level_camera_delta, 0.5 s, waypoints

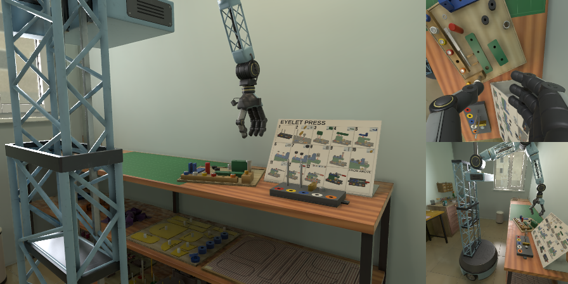R 169 124 1348, 5 100 0, 73 -3 68, 54, tips 0 -40 176, 30 37 178, 0 37 178, -30 37 178. Base. Camera 332, 0 12 99, 100 1 0

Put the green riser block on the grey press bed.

R464601550504433503499t500501500i500501500m500501500r500501500
